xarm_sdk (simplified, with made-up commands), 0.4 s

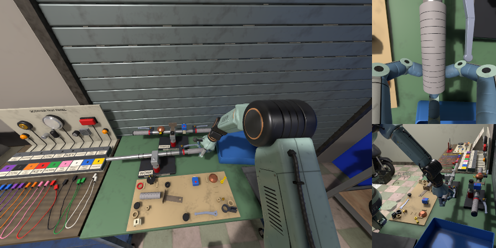R 550 91 97, 11 31 -94, 91 -42 -4, 28, tips 0 -23 130, 17 13 131, -18 11 129. Base. Camera 58 203 740, 77 -2 -64, -3 -100 0
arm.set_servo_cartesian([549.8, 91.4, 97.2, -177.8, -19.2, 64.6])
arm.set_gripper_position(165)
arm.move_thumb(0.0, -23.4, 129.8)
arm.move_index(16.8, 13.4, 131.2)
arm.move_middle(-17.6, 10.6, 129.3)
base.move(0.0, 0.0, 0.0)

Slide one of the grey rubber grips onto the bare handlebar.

arm.set_servo_cartesian([547.7, 104.3, 96.1, -177.6, -19.2, 64.3])
arm.set_gripper_position(75)
arm.move_thumb(0.0, -13.6, 124.2)
arm.move_index(-1.6, -1.0, 115.4)
arm.move_middle(4.3, -2.7, 114.5)
base.move(0.0, 0.1, 0.0)
